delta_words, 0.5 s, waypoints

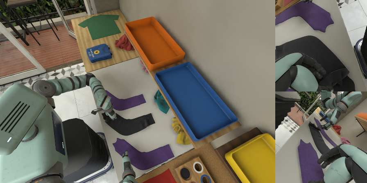R -59 865 36, -3 98 21, -14 -21 97, 40, tips 13 13 104, 17 66 106, 3 65 105. L -186 851 305, -39 88 26, -74 -47 48, 28, tips 13 -19 105, 18 -60 106, 4 -60 106. Base. Camera 1696, 1 86 51, 100 -1 0

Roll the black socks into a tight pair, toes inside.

R left 1 up 1 open 1t500500500i500500500m501501501 L left 33 down 6 away 22 tipnear 17 tipright 26 open 1t500500500i500500500m500500500 B500500500
